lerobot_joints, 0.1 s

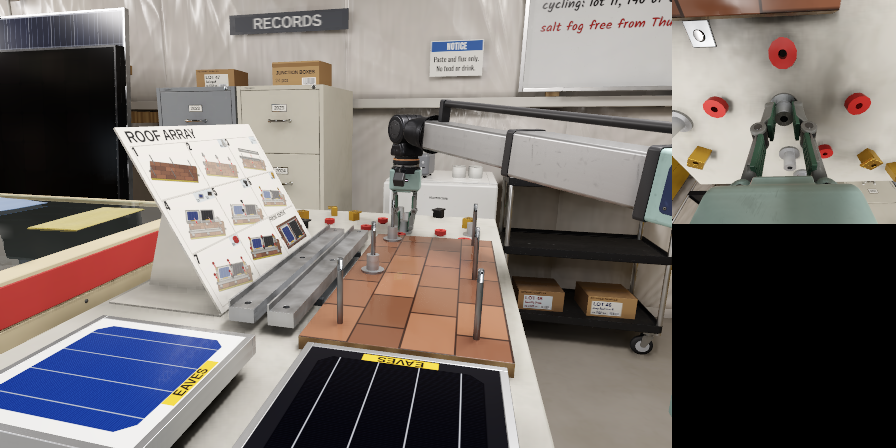R joints -41 95 219 224 0 -95 41, 723 595 905, 0 0 -100, 0 100 0, 20. Torso joints 557. Base. Camera -409 461 1157, 94 26 -22, 26 -96 0
{"j1.pos": -41.4, "j2.pos": 95.4, "j3.pos": 218.7, "j4.pos": 223.7, "j5.pos": 0.2, "j6.pos": -95.4, "j7.pos": 41.4, "grip.pos": 21, "t1.pos": 557.4, "forward.pos": 0.0, "left.pos": 0.0, "turn_left.pos": 0.0}

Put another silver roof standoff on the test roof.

{"j1.pos": -41.5, "j2.pos": 96.8, "j3.pos": 219.2, "j4.pos": 224.2, "j5.pos": 0.2, "j6.pos": -96.8, "j7.pos": 41.5, "grip.pos": 13, "t1.pos": 557.4, "forward.pos": 0.0, "left.pos": 0.0, "turn_left.pos": 0.0}
